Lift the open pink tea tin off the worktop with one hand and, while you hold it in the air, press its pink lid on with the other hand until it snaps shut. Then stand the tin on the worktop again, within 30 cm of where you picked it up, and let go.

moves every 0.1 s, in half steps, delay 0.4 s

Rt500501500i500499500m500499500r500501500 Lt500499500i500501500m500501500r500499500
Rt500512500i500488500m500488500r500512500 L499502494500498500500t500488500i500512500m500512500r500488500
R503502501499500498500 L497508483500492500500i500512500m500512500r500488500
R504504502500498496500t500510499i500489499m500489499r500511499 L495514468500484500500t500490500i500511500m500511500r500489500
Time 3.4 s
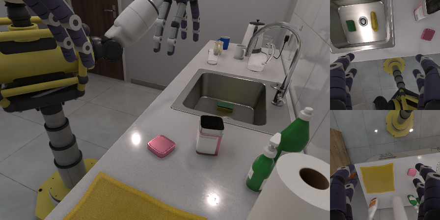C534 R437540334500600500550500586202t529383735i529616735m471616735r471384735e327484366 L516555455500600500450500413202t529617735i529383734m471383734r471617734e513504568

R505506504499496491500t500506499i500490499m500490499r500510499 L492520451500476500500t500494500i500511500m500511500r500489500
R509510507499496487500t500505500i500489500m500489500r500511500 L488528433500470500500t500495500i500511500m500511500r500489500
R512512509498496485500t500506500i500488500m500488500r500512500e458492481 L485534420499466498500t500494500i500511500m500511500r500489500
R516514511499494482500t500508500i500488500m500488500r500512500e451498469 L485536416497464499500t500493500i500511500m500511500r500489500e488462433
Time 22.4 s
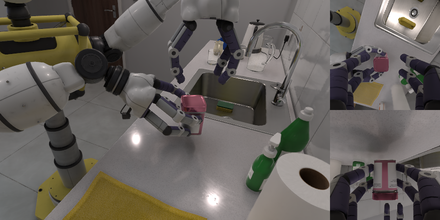C534 R523601381586551504495501600066t530454734i529546734m471546734r471453734e351587322 L533560397501600500600499502101t530563735i529437734m471437734r471564735e526504514

R501514497 L538494547e506512529
R499506498 L524496532e503506517
L513496518
L505500509
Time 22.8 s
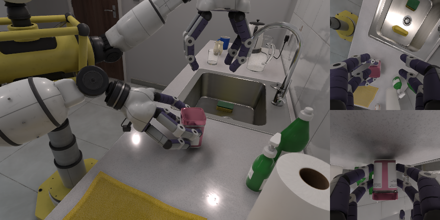C534 R523609379586550504495501600066t530454734i529546734m471546734r471453734e349592321 L545558414500600499600500502101t530563735i529437734m471437734r471564735e530509527

hold
hold
R500498500
R500500500t500515496i500478494m500478494r500523494
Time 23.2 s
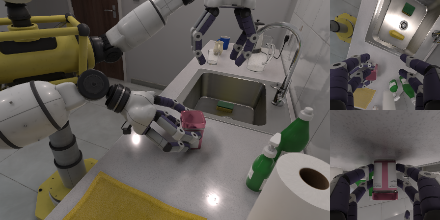C534 R523611379586551504495501600066t530454734i529546734m471546734r471453734e349592321 L550557420501600500600499502101t530563735i529437734m471437734r471564735e530511530

R500502500t500505499i500492499m500492499r500508499
R500502500t500499500i500501500m500501500r500499500
Rt500497500i500503500m500503500r500497500
R500504500t500495500i500505500m500505500r500496500
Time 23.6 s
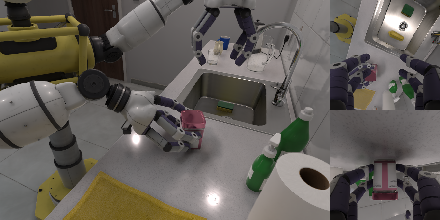C534 R523611379586551504495501600066t530454734i529546734m471546734r471453734e349592321 L550557420501600501600499502101t530563735i529437734m471437734r471564735e530510530

Rt500483500i500517500m500517500r500484500
R497500499t500481500i500519500m500519500r500481500
R487492498t500487500i500514500m500514500r500486500
R473486498
R450474498e468484477 L500498500
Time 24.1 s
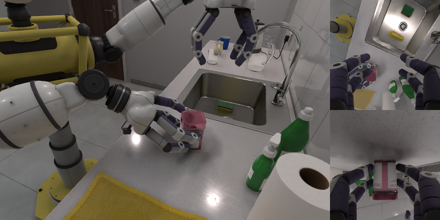C534 R523611379586551504495501600076t530449734i529550735m471551734r471449735e349592321 L550557420501600501600499502101t530563735i529437734m471437734r471564735e530510530

R430464500e450474467
R419452497
R421444496
R429442498
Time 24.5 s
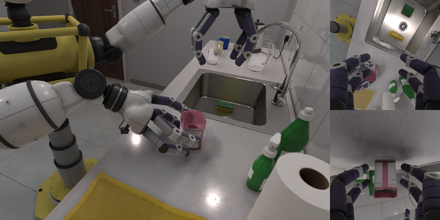C534 R519609378586550503496501600108t530433734i529567735m471567735r471433735e345591318 L550557420501600501600499502101t530563735i529437734m471437734r471564735e530510530

R439448499e460462480
R458462500 L500500500
R477476497
R491488501
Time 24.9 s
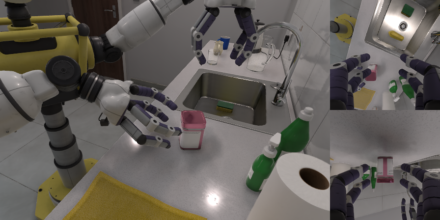C534 R502598377587550503496501600108t530433734i529567735m471567735r471433735e333586311 L550557420501600500600499502101t530563735i529437734m471437734r471564735e530510530

hold
hold
hold
hold
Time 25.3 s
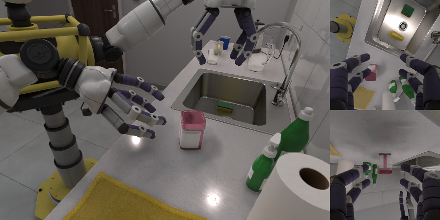C534 R493591377586550503496501600108t530433734i529567735m471567735r471433735e329582309 L550557420501600501600499502101t530563735i529437734m471437734r471564735e530510530

hold
hold
hold
hold
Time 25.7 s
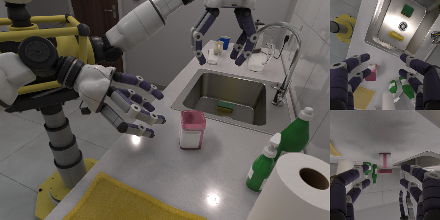C534 R493591377586551504495501600108t530433734i529567735m471567735r471433735e329582309 L550557420501600501600499502101t530563735i529437734m471437734r471564735e530510530

hold
hold
hold
hold
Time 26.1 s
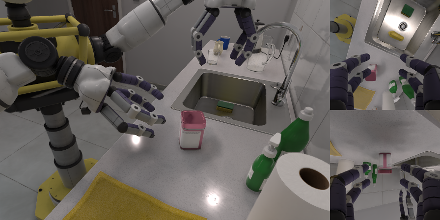C534 R493590377586551504495501600108t530433734i529567735m471567735r471433735e329582309 L550557420501600501600499502101t530563735i529437734m471437734r471564735e530510530

hold
hold
hold
hold
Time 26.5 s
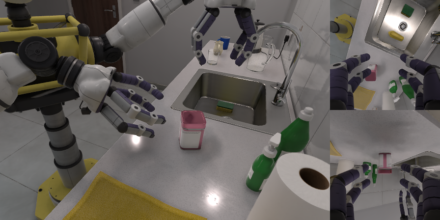C534 R493590377586551504495501600108t530433734i529567735m471567735r471433735e329582309 L550557420501600501600499502101t530563735i529437734m471437734r471564735e530510530

done
